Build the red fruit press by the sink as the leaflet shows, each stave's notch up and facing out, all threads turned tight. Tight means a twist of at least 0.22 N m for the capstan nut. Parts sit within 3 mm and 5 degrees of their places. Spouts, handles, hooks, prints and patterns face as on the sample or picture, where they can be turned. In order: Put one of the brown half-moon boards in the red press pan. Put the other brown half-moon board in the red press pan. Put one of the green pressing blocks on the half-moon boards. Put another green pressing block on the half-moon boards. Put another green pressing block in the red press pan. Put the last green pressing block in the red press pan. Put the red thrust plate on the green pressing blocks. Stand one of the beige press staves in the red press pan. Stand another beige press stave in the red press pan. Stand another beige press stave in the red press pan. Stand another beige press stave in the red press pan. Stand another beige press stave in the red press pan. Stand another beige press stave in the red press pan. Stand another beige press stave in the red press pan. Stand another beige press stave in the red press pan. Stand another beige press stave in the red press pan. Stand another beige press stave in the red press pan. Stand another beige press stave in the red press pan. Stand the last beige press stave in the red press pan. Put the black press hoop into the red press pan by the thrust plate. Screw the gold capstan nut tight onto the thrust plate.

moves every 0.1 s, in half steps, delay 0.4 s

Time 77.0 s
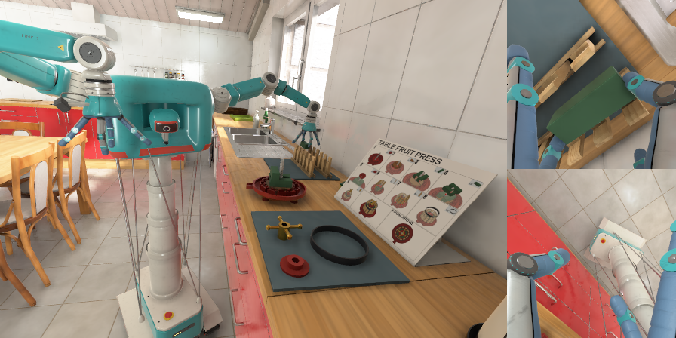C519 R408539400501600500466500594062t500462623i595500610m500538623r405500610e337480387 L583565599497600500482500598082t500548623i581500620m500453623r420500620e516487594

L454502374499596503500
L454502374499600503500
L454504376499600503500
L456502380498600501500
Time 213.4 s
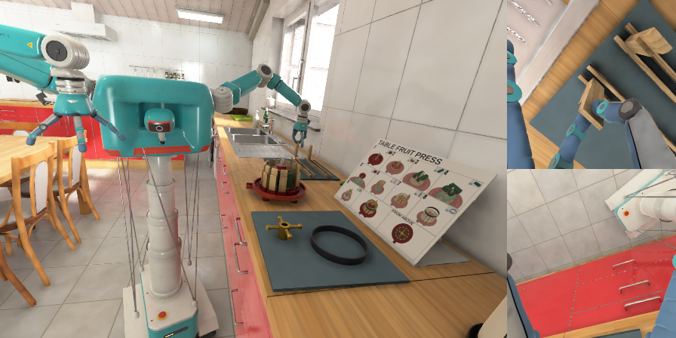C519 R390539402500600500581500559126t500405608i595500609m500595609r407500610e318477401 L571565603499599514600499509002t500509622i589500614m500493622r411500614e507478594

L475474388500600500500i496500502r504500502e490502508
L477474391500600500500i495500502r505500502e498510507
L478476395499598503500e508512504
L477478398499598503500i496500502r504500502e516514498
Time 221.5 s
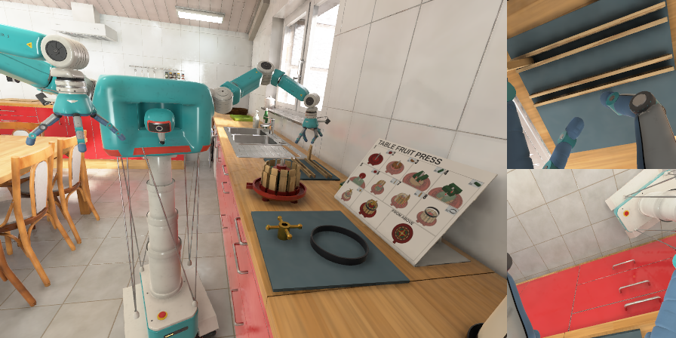C519 R390539402500600500581500559126t500405608i595500609m500595609r407500610e318477401 L580557571510599509565500424028t500521623i596500609m500480623r404500609e511476588

L529528579500440500500
L521536550501462497500
L512536526503480497500
L503524509
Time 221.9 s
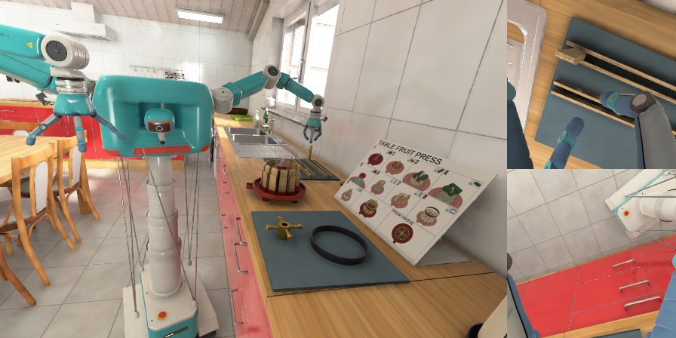C519 R390539402500600500581500559126t500405608i595500609m500595609r407500610e318477401 L589559596502599513599500483028t500521623i596500609m500480623r404500609e519481583

hold
L501500502
hold
hold
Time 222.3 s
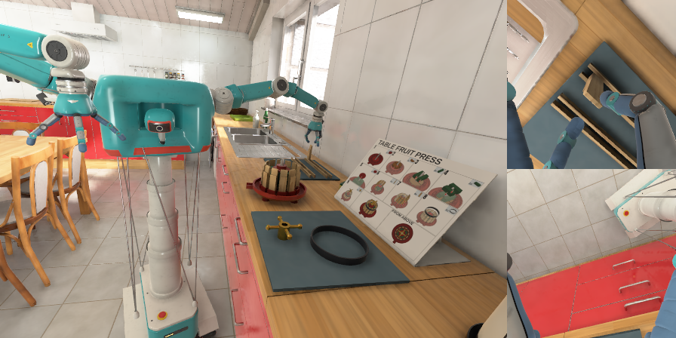C519 R390539402500600500581500559126t500405608i595500609m500595609r407500610e318477401 L593567607498599513599500515028t500521623i596500609m500480623r404500609e529493577

hold
hold
hold
L499498498
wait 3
L499508503t500494500m500505500
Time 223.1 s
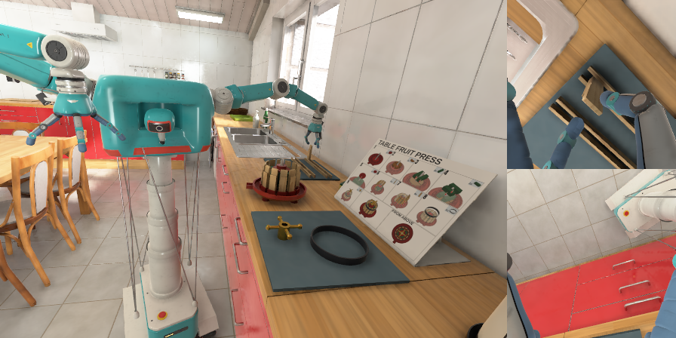C519 R390539402500600500581500559126t500405608i595500609m500595609r407500610e318477401 L593568608498599514599500515028t500521623i596500609m500480623r404500609e529494576

L497516503
L497522503t500494500m500505500
L499520503t500494500m500505500
L500516500t500494500m500505500
L500508500t500494500m500505500
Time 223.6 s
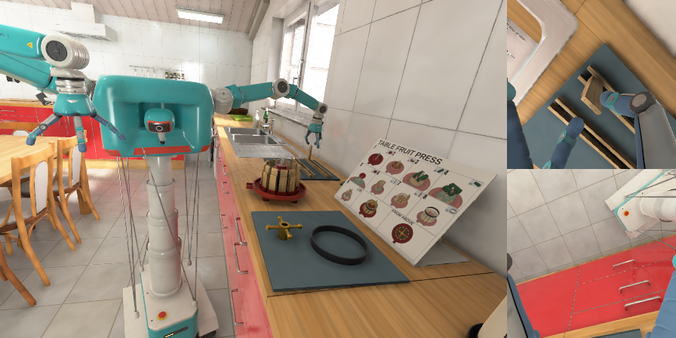C519 R390539402500600500581500559126t500405608i595500609m500595609r407500610e318477401 L593569608498599514599500515027t500520623i596500609m500480623r404500609e529494576

Lt500494500m500506500
L499500503t500494500m500506500
Lm500504500
Lt500494496i499500501m500510494r501500501
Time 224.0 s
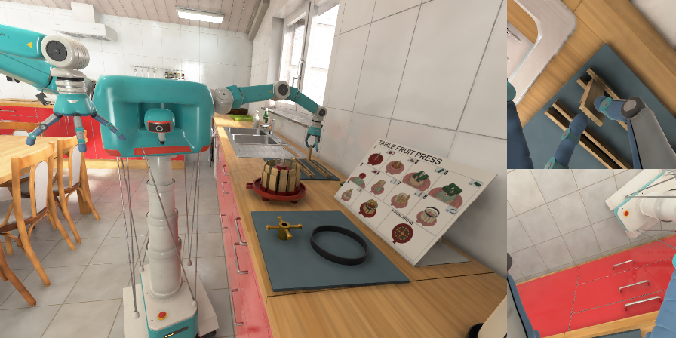C519 R390539402500600500581500559126t500405608i595500609m500595609r407500610e318477401 L593573608498599514599500515013t500512624i596500609m500486623r404500609e530496575

Lt500488491i495500504m500519487r505500504
L500496500t500484488m500526481
L500474500i495500504m500524483r505500504
L497448499500502500500t500483489i495500504r505500504
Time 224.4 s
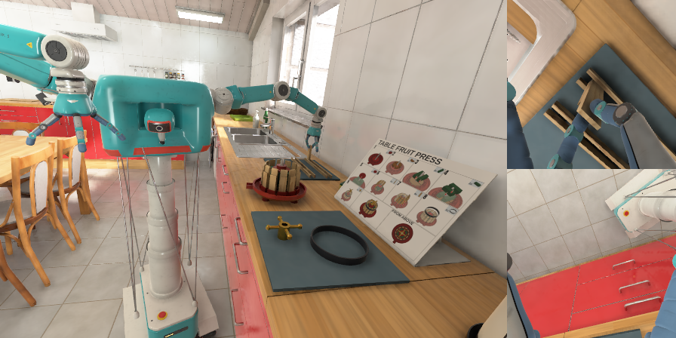C519 R390539402500600500581500559126t500405608i595500609m500595609r407500610e318477401 L593574608498599514599500515005t500507625i596500609m500489625r404500609e530497575

L493430488498514501500i495500504r505500504
L487424471498528501500i494500504r506500504
L476436441498546501500i494500504r506500504e443438547
L470452413500560500500i494500504r506500504e438444546
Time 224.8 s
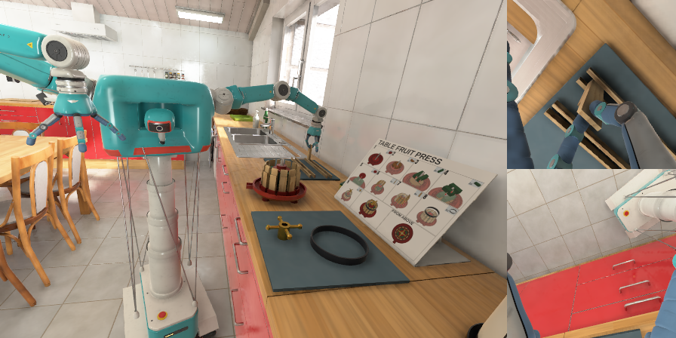C519 R390539402500600500581500559126t500405608i595500609m500595609r407500610e318477401 L593572608498599514599500515002t500506623i592500612m500491623r408500612e530496575

L464462392500574500500i494500503r506500503e444456538
L461464382501588502500i495500503r505500503e451464529
L459466377501596502500e460476523
L459466377498600501500i496500502r504500502
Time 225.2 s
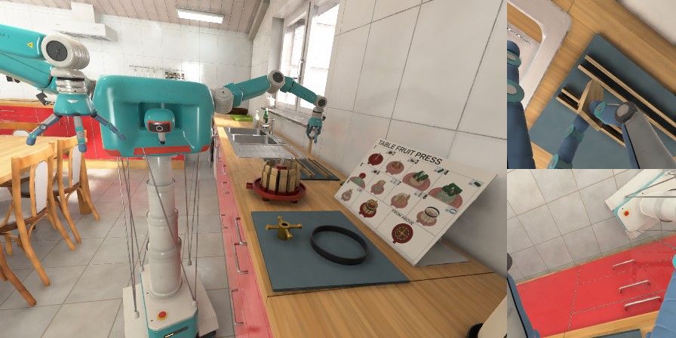C519 R390539402500600500581500559126t500405608i595500609m500595609r407500610e318477401 L590558601500599513600500495002t500506623i586500617m500491623r415500617e522484582

L457468379499600503500
L459468383499600503500
L463468388499598503500
L463468390498600501500e511514500
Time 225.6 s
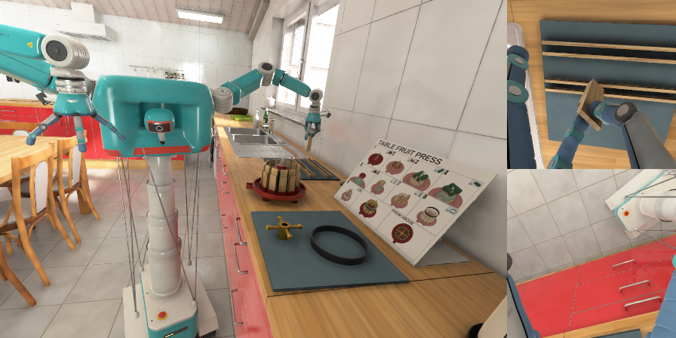C519 R390539402500600500581500559126t500405608i595500609m500595609r407500610e318477401 L583550576509599511578500438002t500506623i580500620m500491623r420500620e511476589

L463468390499600503500
L463468388499600503500
L463468388499598503500
L462468386498600501500
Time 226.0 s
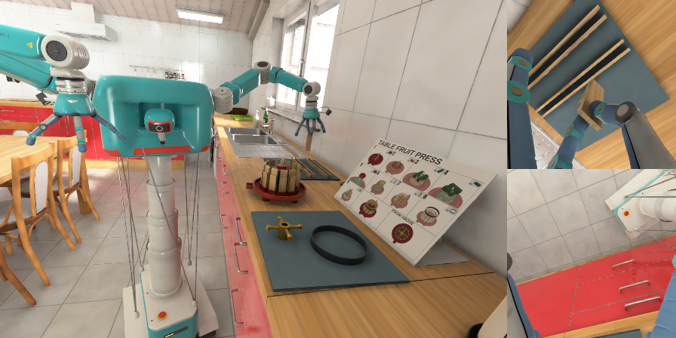C519 R390539402500600500581500559126t500405608i595500609m500595609r407500610e318477401 L574543551514599502515500401002t500506623i577500621m500491623r423500621e508475591

L461466384498602501500
L463466382500600500500
L462466380500598500500
L461464376500596500500
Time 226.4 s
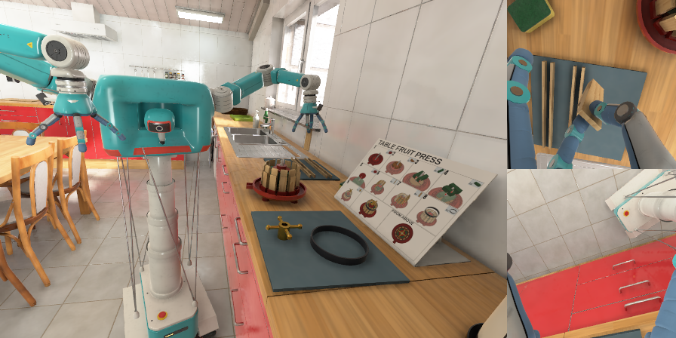C519 R390539402500600500581500559126t500405608i595500609m500595609r407500610e318477401 L566536527511599492444500417002t500506623i577500621m500491623r423500621e514479587

L461464376498592501500
L462466380498584501500e547522391
L468486401500568500500e532514403
L474514429500550500500e519510429
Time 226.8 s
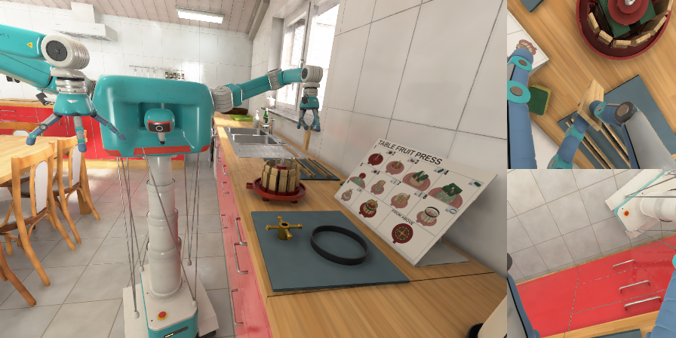C519 R390539402500600500581500559126t500405608i595500609m500595609r407500610e318477401 L557529501504599487403500477002t500506623i577500621m500491623r423500621e526483575

L485542461500530500500e510514464
L495558487
L498566501
L499566503
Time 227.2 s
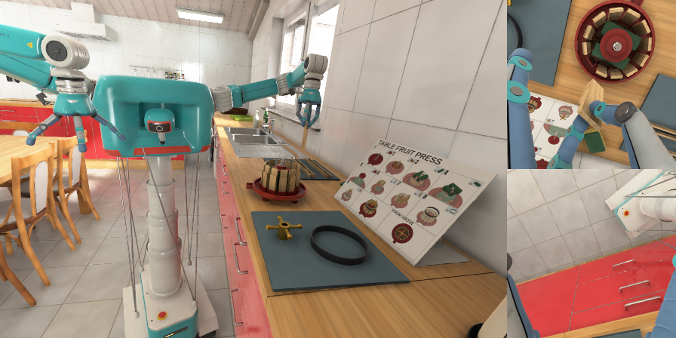C519 R390539401500600500581500559126t500405608i595500609m500595609r407500610e318477401 L549524476495599487407500537002t500506623i577500621m500491623r423500621e537488552

L498566501
L499566503
L499566503
L499564503
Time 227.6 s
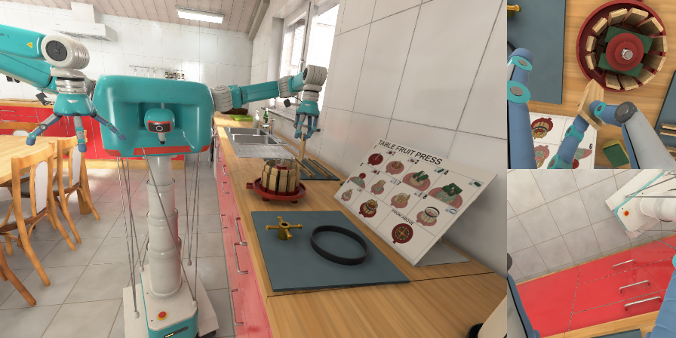C519 R390539402500600500581500559126t500405608i595500609m500595609r407500610e318477401 L547535471493599488413500549002t500506623i577500621m500491623r423500621e538492549

L501558502
L501548502
L499530503
L498510501
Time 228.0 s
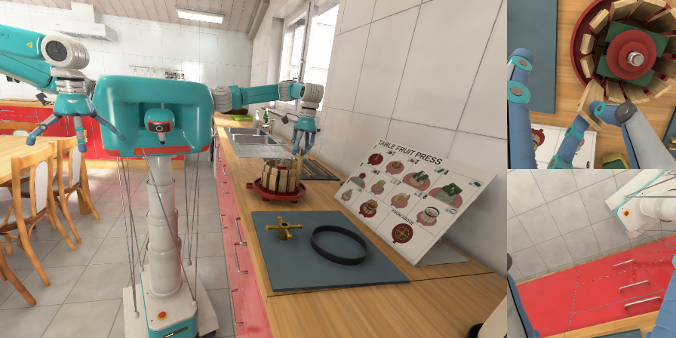C519 R390539401500600500581500559126t500405608i595500609m500595609r407500610e318477401 L547550471493599488413500549002t500506623i577500621m500491623r423500621e539495549

hold
hold
hold
L497498503498500501500
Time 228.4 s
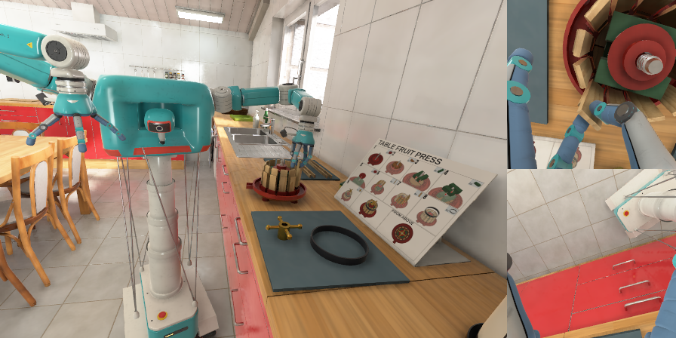C519 R390539401500600500581500559126t500405608i595500609m500595609r407500610e318477401 L547561471493599488413500549002t500506623i577500621m500491623r423500621e539499549

L496500508496500500500
L496504508t500484490i499500500m500524483r501500500
L500506504
L499508503
L498510501
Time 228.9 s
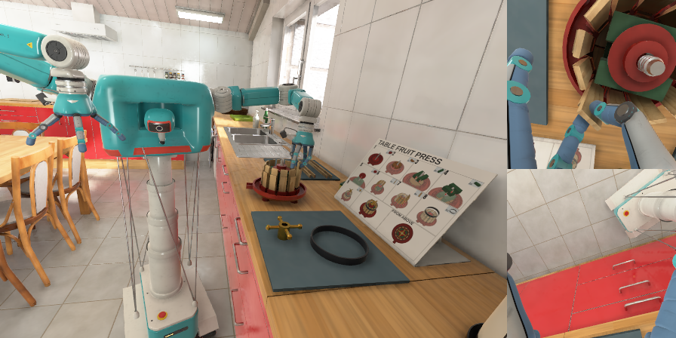C519 R390539401500600500581500559126t500405608i595500609m500595609r407500610e318477401 L547561471493599487413500549002t500506623i577500621m500491623r423500621e539499549

L498510501
L501508502
L501508502
L498510501
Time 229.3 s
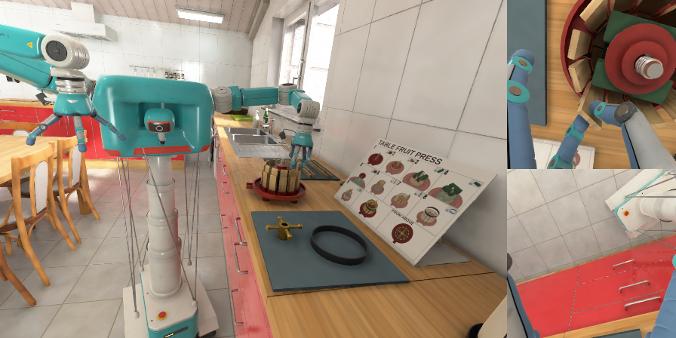C519 R390539401500600500581500559126t500405608i595500609m500595609r407500610e318477401 L547563472493599486413501549002t500506623i576500622m500491623r424500622e539499551

L498510501
L499508503
L499506503
L499504503
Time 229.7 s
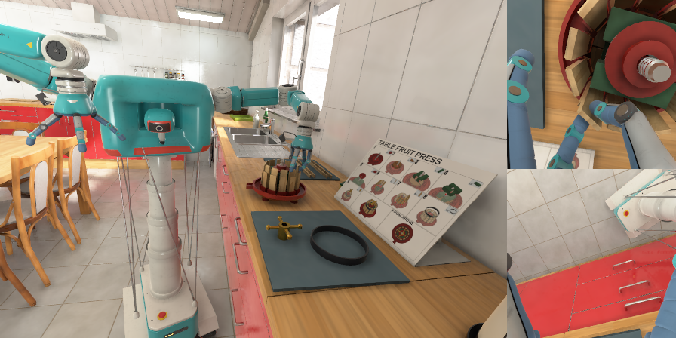C519 R390539402500600500581500559126t500405608i595500609m500595609r407500610e318477401 L547566472493599486413501549002t500506623i576500622m500491623r424500622e539500550

hold
hold
L500498500t500489494m500517490
Lt500497499m500504498
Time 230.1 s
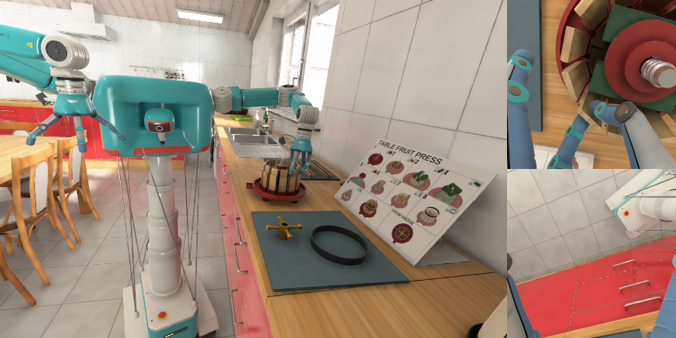C519 R390539402500600500581500559126t500405608i595500609m500595609r407500610e318477401 L547568472493599486413501549002t500506623i576500622m500491623r424500622e540501550

Lt500501500m500499500
Lt500502500m500498500
L499496503t500503499m500497499
L498490501t500506499i503500499m500495499r497500499
L498472501t500508500i510500495m500493500r490500495
L494454500t500506500i512500494m500496500r488500494
L482436496i511500493r489500493
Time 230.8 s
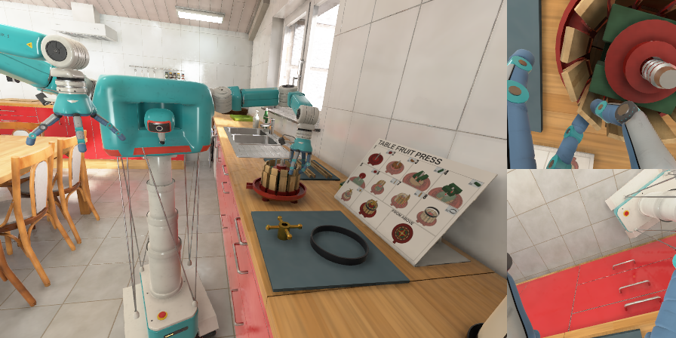C519 R390539402500600500581500559126t500405608i595500609m500595609r407500610e318477401 L547568472493599486413501549006t500508624i576500622m500489624r424500622e540501550

L467428493504500499500t500501500i510500493r490500493
L442432487506500498500i507500494r493500494
L416444480508500497500i507500494r493500494e501482474
L400456477509500497500e503486456
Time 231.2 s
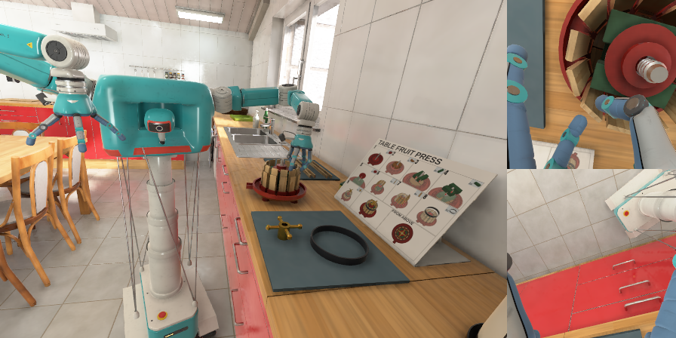C519 R390539401500600500581500559126t500405608i595500609m500595609r407500610e318477401 L546563472493599486413501549019t500516623i583500618m500484623r417500618e539499551

L393466476509500497500e503490445
L393470476509500497500
L393470476509500497500
L397470476508500497500
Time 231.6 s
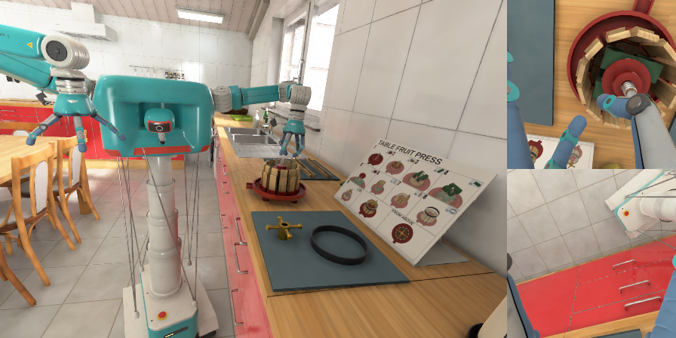C519 R390539402500600500581500559126t500405608i595500609m500595609r407500610e318477401 L534550469495599489413501549020t500517623i593500611m500484623r407500611e539495548

L404472478506500498500
L428478484504500499500
L452486492502500499500
L478494498
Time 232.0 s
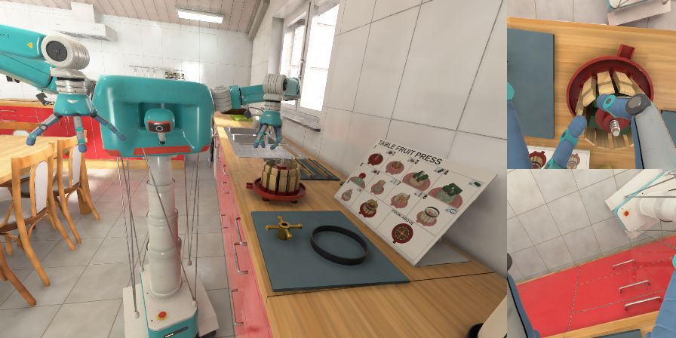C519 R390539402500600500581500559126t500405608i595500609m500595609r407500610e318477401 L512543464498600496413500549020t500517623i596500609m500484623r404500609e539494534

L492496501500500500500
hold
hold
B499500499
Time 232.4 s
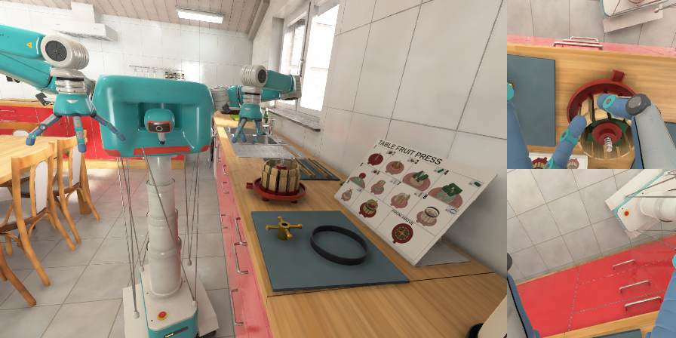C519 R390539401500600500581500559126t500405608i595500609m500595609r407500610e318477401 L496539461500600500413500549020t500517623i596500609m500484623r404500609e537492521

B491500490
B476500474
B461501454
R490492512 L491492510 B452502440
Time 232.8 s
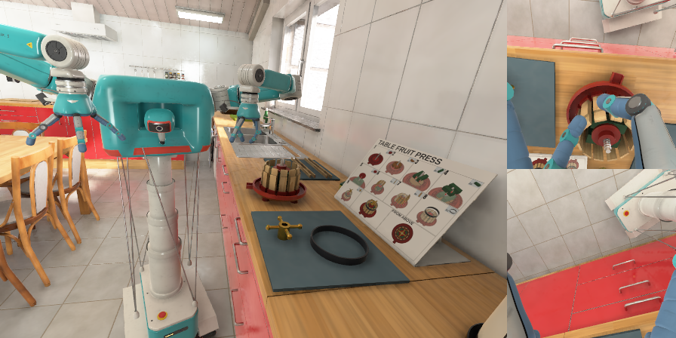C519 R390539401500600500581500559126t500405608i595500609m500595609r407500610e318477401 L495539461500600500413500549020t500517623i596500609m500484623r404500609e537492520

B452501436
B458500439
B470500450
B487499467
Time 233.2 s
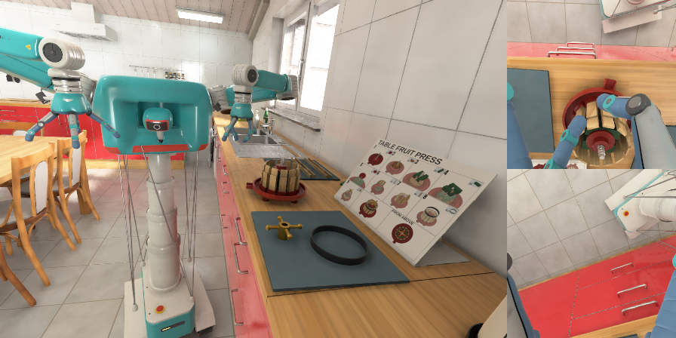C519 R379539413500600500584500554126t500405608i595500609m500595609r407500610e309477414 L487539466500600500416500554020t500517623i596500609m500484623r404500609e533492522

L504500499 B505499475
B520499477
B534499475
B546499469
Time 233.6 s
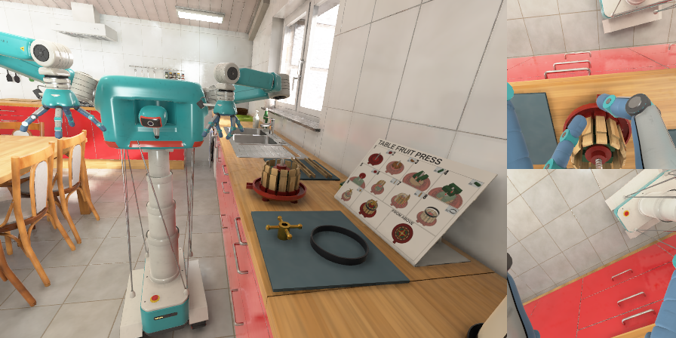C519 R359539430500600500590500544126t500405608i595500609m500595609r407500610e290477440 L473539469500600500423500564020t500517623i596500609m500484623r404500609e526492520

B554498464
B560498458
B562497455
B558496458
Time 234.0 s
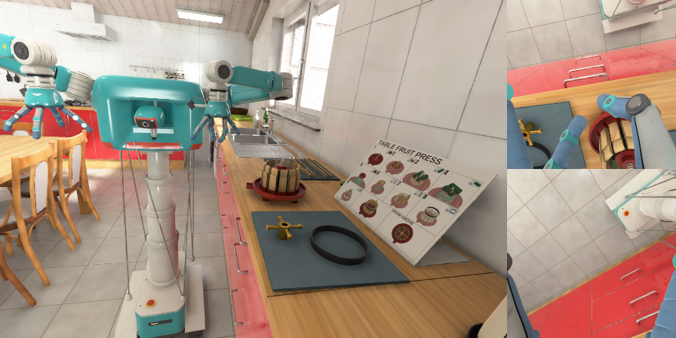C519 R352539423500600500594500535126t500405608i595500609m500595609r407500610e283477442 L469539451500600500429500571020t500517623i596500609m500484623r404500609e526492500

B551495467
B543494482
R501496504 L502496506 B531493497
L503496508 B516492510
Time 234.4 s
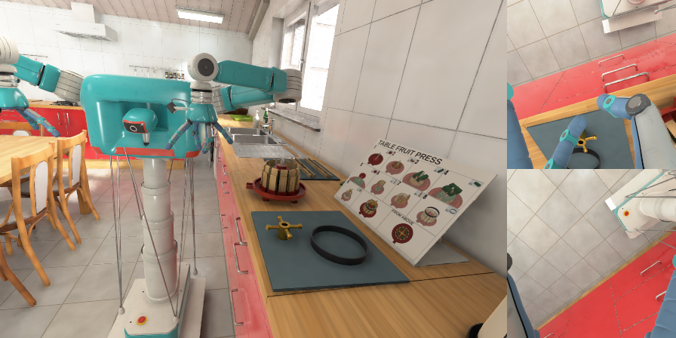C519 R342539404500600500598500520126t500405608i595500609m500595609r407500610e278477434 L462539414500600500441500581020t500517623i596500609m500484623r404500609e526492456

B505491518
R502494512 B501492515
B502493512
B503494519
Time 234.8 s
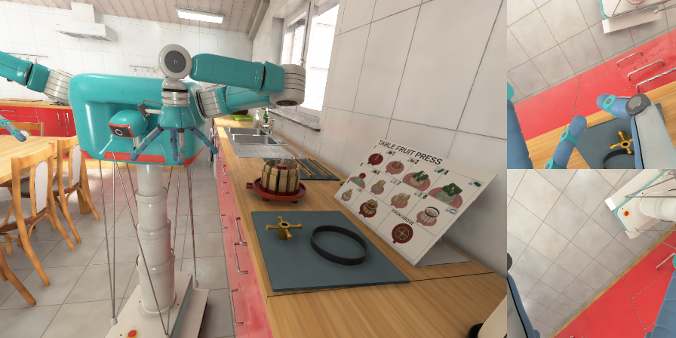C519 R335540392500600500599500510126t500405608i595500609m500595609r407500610e273477431 L455539390500600500449500586020t500517623i596500609m500484623r404500609e521492422

B503494527
B504495533
B505496537
R500498500 B505497544
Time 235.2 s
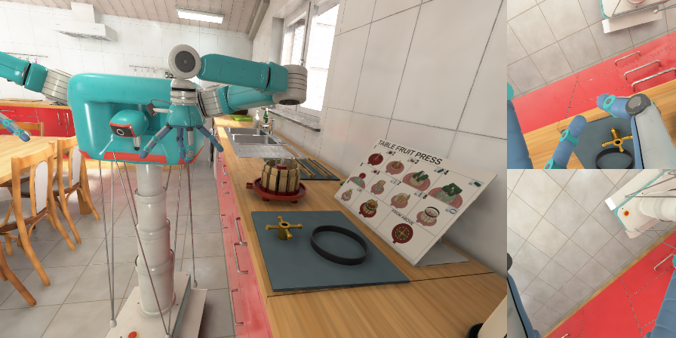C519 R339539390500600500599500515126t500405608i595500609m500595609r407500610e275477424 L459539394500600500445500584020t500517623i596500609m500484623r404500609e524492426

L502500499 B506498551
B507499557
B507501562
R500498500 B507503566
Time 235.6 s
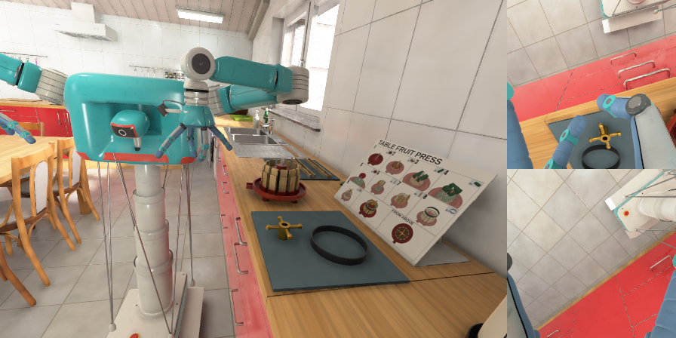C519 R347539384500600500597500524126t500405608i595500609m500595609r407500610e279477412 L466539399500600500438500578020t500517623i596500609m500484623r404500609e527492436

B508505568
L503498501 B509507570
B509509571
B509511572
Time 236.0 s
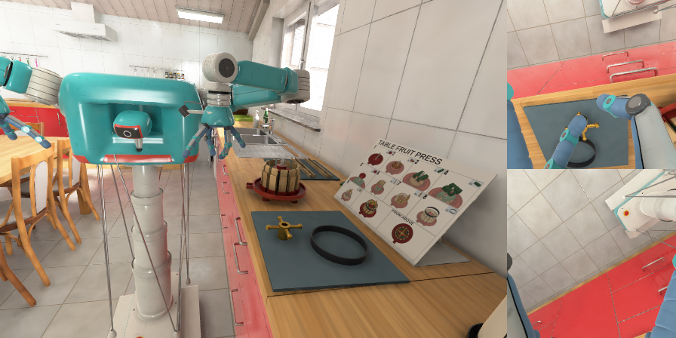C519 R363539374500600500592500540126t500405608i595500609m500595609r407500610e291477393 L478539409500600500426500567020t500517623i596500609m500484623r404500609e532492454

R503498501 B509514570
B510516569
B510519570
B511522570
